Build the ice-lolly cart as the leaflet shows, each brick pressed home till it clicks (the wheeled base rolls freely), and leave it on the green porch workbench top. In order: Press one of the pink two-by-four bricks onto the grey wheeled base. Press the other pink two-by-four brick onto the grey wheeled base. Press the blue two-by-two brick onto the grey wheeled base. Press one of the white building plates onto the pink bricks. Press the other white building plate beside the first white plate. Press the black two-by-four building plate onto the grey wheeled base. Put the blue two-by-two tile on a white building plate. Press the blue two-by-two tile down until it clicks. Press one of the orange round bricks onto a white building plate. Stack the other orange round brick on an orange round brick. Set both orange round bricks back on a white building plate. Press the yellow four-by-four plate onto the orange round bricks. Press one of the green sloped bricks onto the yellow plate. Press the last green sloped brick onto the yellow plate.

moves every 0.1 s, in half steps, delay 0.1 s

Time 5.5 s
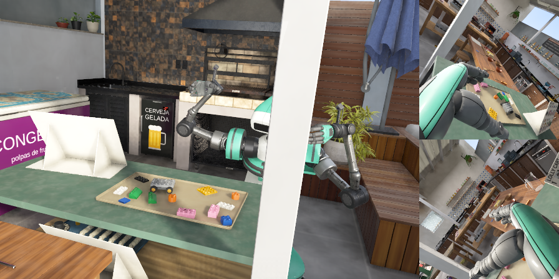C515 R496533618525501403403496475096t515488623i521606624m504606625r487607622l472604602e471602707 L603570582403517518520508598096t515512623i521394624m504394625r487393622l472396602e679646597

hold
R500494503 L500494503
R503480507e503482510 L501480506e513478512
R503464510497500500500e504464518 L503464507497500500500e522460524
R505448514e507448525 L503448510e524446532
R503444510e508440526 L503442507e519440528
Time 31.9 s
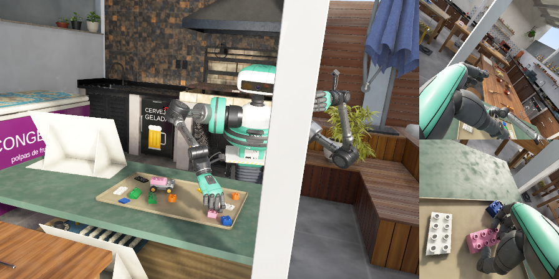C515 R513636518500600500555500417020t517523607i517571607m506543574r490540566l479539559e467565611 L594534566402517496498508600096t515512623i521394624m504394625r487393622l472396602e670604619

Rt500498499i501495500
Ri500495500
Ri500495500
Rt500499500i500495500
Ri500500501
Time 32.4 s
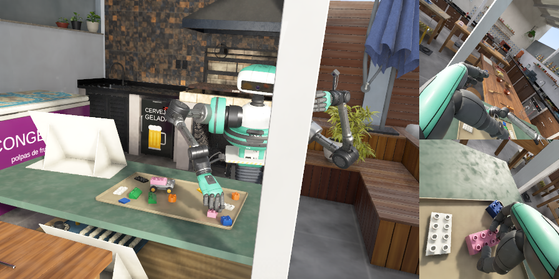C515 R513635518500600500555500417018t517521606i518564608m506543574r490540566l479539559e467565611 L594534566402517496498508600096t515512623i521394624m504394625r487393622l472396602e670605619

Rt500503500i500499499m500500499r500500499
Rt500504499i500498498m500500497r500500497l500500498
hold
Ri501496499m500500497r500500497l500500497
Ri501495499m500500497r500500497
Rm500500497l500501498
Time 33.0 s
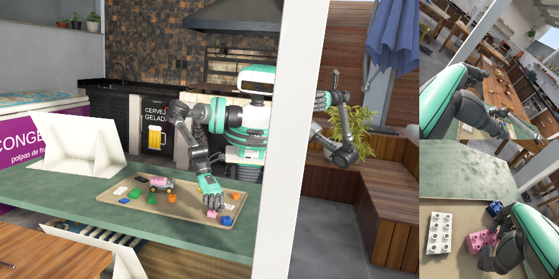C515 R512635518500600500555500417016t517523606i518565607m506544570r490540562l479539556e467564611 L594534566402517496498508600096t515512623i521394624m504394625r487393622l472396602e670604619

hold
Rm500500498r500501498l500501499
hold
R500500500
R501488498
R501474498
R501452498
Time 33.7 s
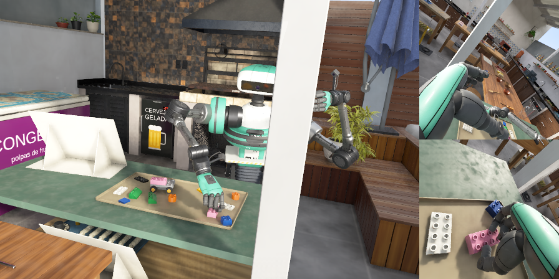C515 R513634518500600500555500417016t517523606i518565608m506544567r490541560l478541555e467564612 L594534566402517496498508600096t515512623i521394624m504394625r487393622l472396602e670605619

R496436505500502500500t500504499i501494498m500501499r500501499l501500499
R483424517500512500500
R465424534500522500500t500506498i501492497m500501498r500501498l500501498
R445448552500536500500
R430476566502548501500m500500497r500501498l500501498
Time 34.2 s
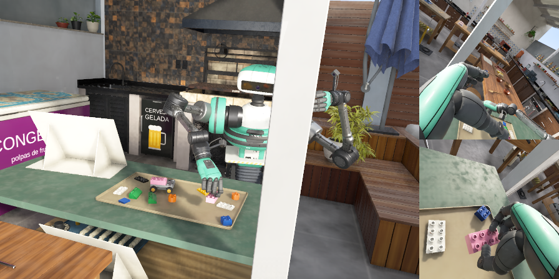C515 R508618522500600499546499411016t517524607i517566609m506545566r490542558l478541553e460553620 L594534566402517496498508600096t515512623i521394624m504394625r487393622l472396602e670604619

R422494574502554501500
R422498574502554501500
R422500574502552501500
R422500574502552501500
R421500576502554501500
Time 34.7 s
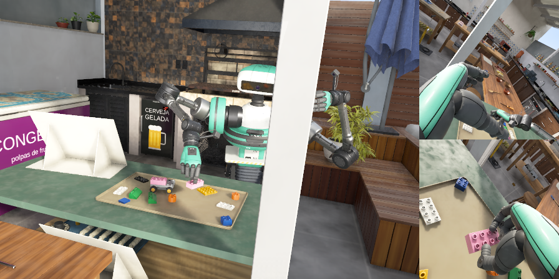C515 R489617540501600499503499400016t517525607i517566609m506545563r490543557l478542552e449547640 L594534566402517496498508600096t515512623i521394624m504394625r487393622l472396602e670605619

R422500574502554501500
R420500573503554502500
R420500573503554502500
R423500573503552502500
R427500571502550504500
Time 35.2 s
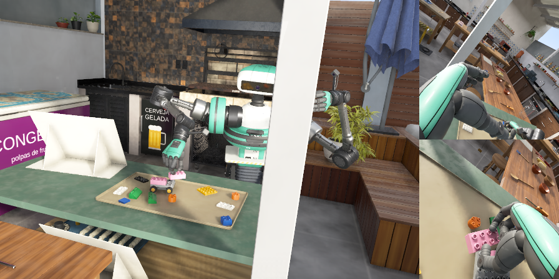C515 R470617559501600499458500409016t517525607i517566609m506545563r490543557l478542552e439559659 L594534566402517496498508600096t515512623i521394624m504394625r487393622l472396602e670605619

R433504562503544502500
R443512552503538502500
R458526541503528502500
R470536528503520502500
R484538516
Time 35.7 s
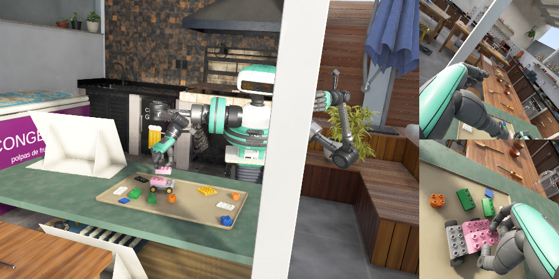C515 R456620572500600499431500427016t517525607i517566609m506545563r490543557l478542552e437580668 L593534566402517496498508600096t515512623i521394624m504394625r487393622l472396602e670605619

R493532507502504501500
R498518503
hold
R500500500
hold
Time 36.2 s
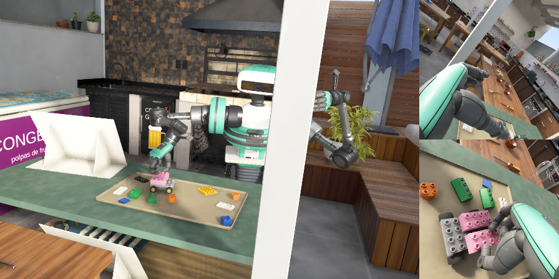C515 R455625573500600500429500430016t517525607i517566609m506545563r490543557l478542552e437582669 L594534566402517496498508600096t515512623i521394624m504394625r487393622l472396602e670604619

hold
hold
R498500496500498500500
R499500492t498504497r500500499l500500499
R499500492500498500500
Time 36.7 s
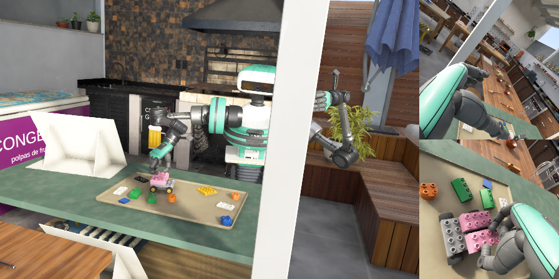C515 R455625572500600500430500429016t517525607i517566609m506545563r490543557l478542552e437581668 L593534566402517496498508600096t515512623i521394624m504394625r487393622l472396602e670604619

R499498492500496500500
R499500492
R497502493
R500506497t499502498i501493497
R500508500t499501498i501495497m500500501r500500501l501500501
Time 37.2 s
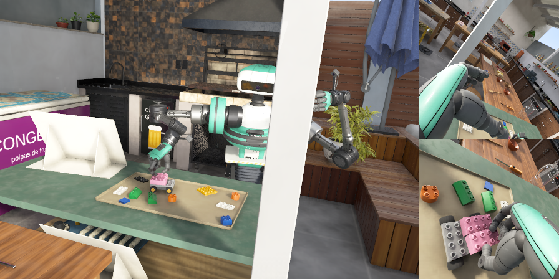C515 R454626571500600500431500428015t516525607i517566609m506545563r490543556l478542551e437577667 L594534566402517496498508600096t515512623i521394624m504394625r487393622l472396602e670604619

R502510501m500500502r500500502l501499502
R502512501i501494497
R500514500500498500500i501495499m500500502
R500514500i501495499
Rt500503499i501494499
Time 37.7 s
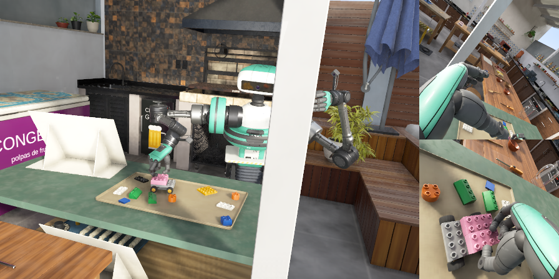C515 R454627571500600500431499427016t516524607i518565607m506544566r490543558l479541553e437578668 L594534566402517496498508600096t515512623i521394624m504394625r487393622l472396602e670604619

Rm500500499r499500499l500500499
Rt500504498m500500498
Rt500505498i501493498r500500498l500501499
Ri501492498m500500498l500501499
R499506502r500501499
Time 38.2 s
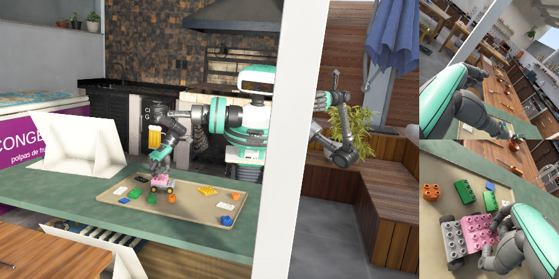C515 R455627571500600499431499427016t516524607i517566607m506545564r490542557l478542552e437578668 L594534566402517496498508600096t515512623i521394624m504394625r487393622l472396602e670605619

R499502502
R500496500
R500492500
R499492502
R499494502
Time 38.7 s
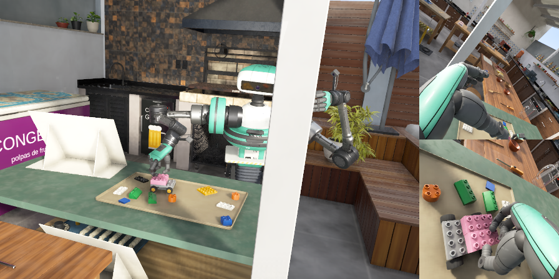C515 R454626571500600500431500427015t516525607i517565609m506545563r490543556l478542551e437579668 L593534566402517496498508600096t515512623i521394624m504394625r487393622l472396602e670604619

R500496500
hold
hold
R500502500t500507496i502489495
Rt500508497m500500501r500500501
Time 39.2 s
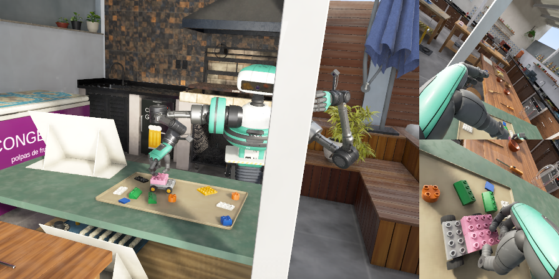C515 R454626571500600500431500427015t516525607i517565609m506545563r490543556l478542551e437578668 L594534566402517496498508600096t515512623i521394624m504394625r487393622l472396602e670604619

Rt500503499i501496499r500500501
R500500500t500499500i500501500m500500499r500500499
Rt500498500i500502500m500500499r500500499
Rt500497500i500503500
Rt500498500i500503500m500500501r500500501l500500501
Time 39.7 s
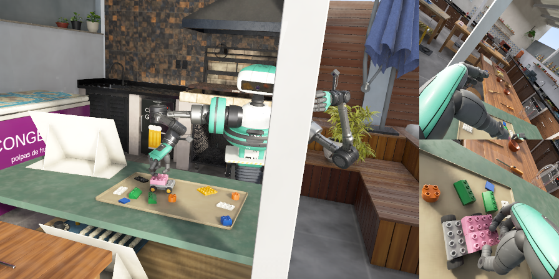C515 R454626571500600500431500427018t516523608i517567609m506545563r490543556l478542551e437578668 L594534566402517496498508600096t515512623i521394624m504394625r487393622l472396602e670604619

Rt500501499m500499506r500499502l501498503
R500496503t501502499i500501499m500499508r500498506l501497504
R502494504t501504499i500496499m500499510r500497509l501498508
R502494504t501506499i500494499l500499506
Rt501505500l500500504
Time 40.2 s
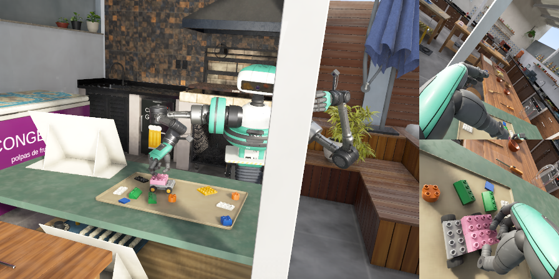C515 R455625571500600500431500427013t517526606i517566608m506543573r490540565l479539559e437579668 L594534566402517496498508600096t515512623i521394624m504394625r487393622l472396602e670604619

Ri501495500
hold
Rt500502500
Rt500502500i500499500
Rt500503500
Rt500500499i500498499
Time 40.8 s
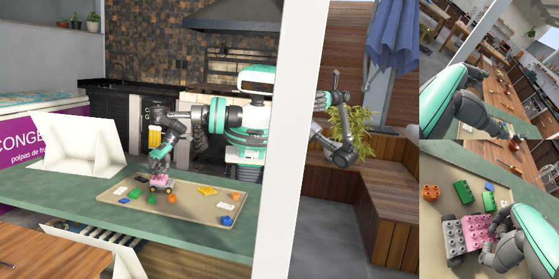C515 R455625571500600500431500427006t518531607i518561608m506543574r490540566l479539560e437580668 L594534566402517496498508600096t515512623i521394624m504394625r487393622l472396602e670604619

Rt500505497i501493497m500500498r500501498l500500498
Rt500501499i500499499m500501500r500501500l501500500
Rt501505498i501496498m500500499r500501498l500500499
Rt500499502i499504502m500500501r500500501l500500501
Rm500500501
hold
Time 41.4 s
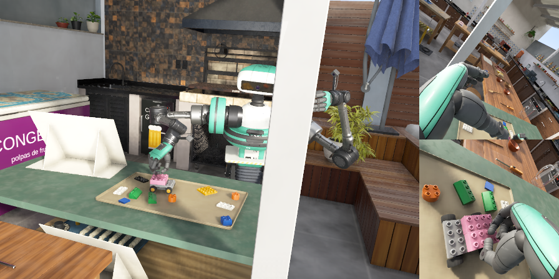C515 R455625571500600500431500427001t518535605i519558607m506543573r490541565l478539559e437580668 L594534566402517496498508600096t515512623i521394624m504394625r487393622l472396602e670604619

hold
R500502500
R501508498
R500514497
R500514497
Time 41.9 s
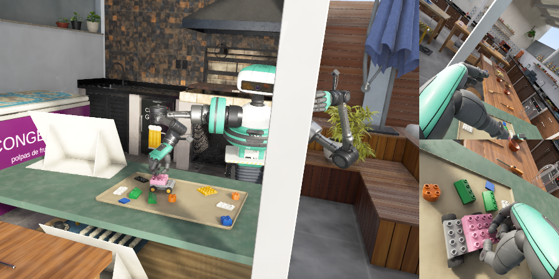C515 R455626571500600500432500427003t517533606i518560608m506544574r490540566l478539559e437579668 L594534566402517496498508600096t515512623i521394624m504394625r487393622l472396602e670604619

R500520500
R499524502
R499526502
R499528502
R499528502
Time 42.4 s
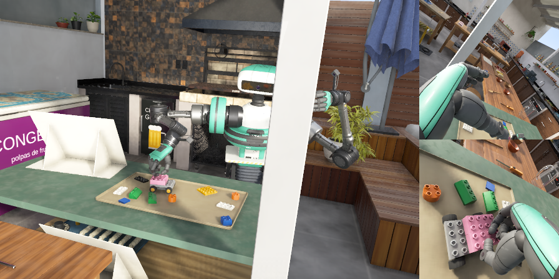C515 R455627571499600499431499427002t518534605i518560606m506544574r490540566l478539559e437578668 L594534566402517496498509600096t515512623i521394624m504394625r487393622l472396602e670605619

R499530502i499502503
R499530502t500498503
Rt500497504i499503504
R498532503
Ri499504505
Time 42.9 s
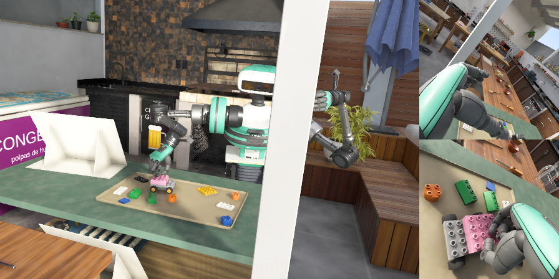C515 R455627571499600498431498427002t518535605i519559606m506544574r490540566l478539559e437578668 L594534567401517496498509600096t515512623i521394624m504394625r487393622l472396602e670605619

Rt500496505
Ri499505505
R498534503i499505505
Ri499506505
Rt499495506i498506506
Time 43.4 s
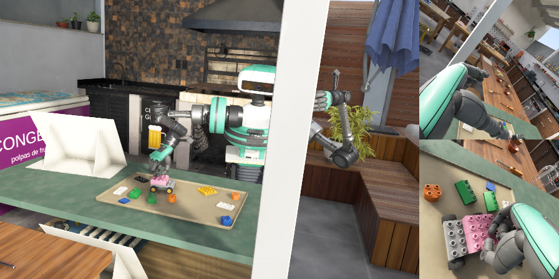C515 R455627571499600498431498427001t518535605i519559606m506544574r490540566l478539559e437579668 L594534567401517496498509600096t515512623i521394624m504394625r487393622l472396602e670605619

Rt500495506i498507506
R496504495501500498500
R496502499504500498500t500494506i498508506
R497500500506500499500t500494504
R506488502504498501500
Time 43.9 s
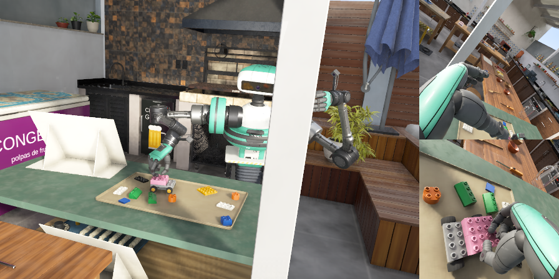C515 R455626570500600500431500427007t518533609i517566612m506544574r490540566l478539559e437578667 L593534566402517496498508600096t515512623i521394624m504394625r487393622l472396602e670605619

R515470493503490502500t500494502i501499498
R531466471504476505500t499492499i500502496
R549474449507462507500t499491496i500507495
R566490432507452510500t499494496
R578498423506444509500
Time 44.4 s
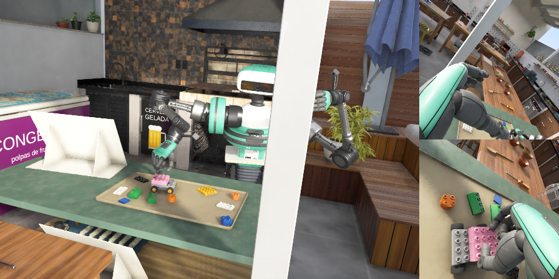C515 R463620562494600504450500413021t517521607i517571608m506544574r490540566l478539559e441554657 L593534566402517496498508600096t515512623i521394624m504394625r487393622l472396602e670604619

R582504421505440511500
R583504422505440511500
R583504422502440511500
R583502419499440512500
R582504421498440513500
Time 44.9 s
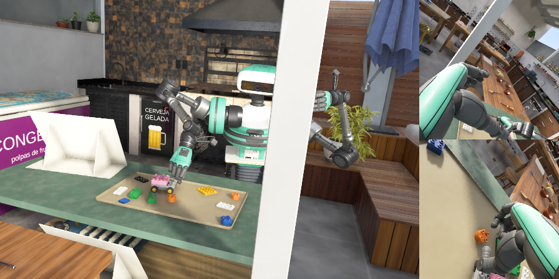C515 R483621542481598502499502400022t516521606i517573607m506544574r490540566l478539559e454542635 L593534566402517496498508600096t515512623i521394624m504394625r487393622l472396602e670604619

R581504422496440512500e545510431
R581504422495438511500e536528437
R578504423495440511500e534538439
R577504425492440511500e540536440
R575504426492442511500e544540443
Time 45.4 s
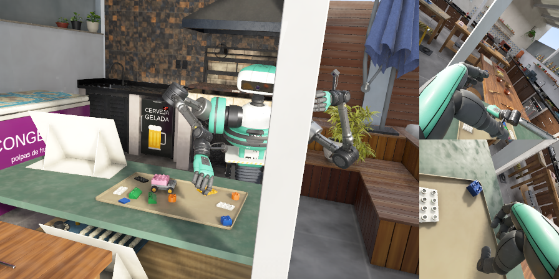C515 R503622522473595487548502412022t516521606i517573607m506544574r490540566l478539559e465548618 L593534566402517496497508600096t515512623i521394624m504394625r487393622l472396602e670604619

R572502431491446509500
R566502436490450507500e531564453 Le500498500
R552500449491458506500e517576466
R527502470493474503500
hold
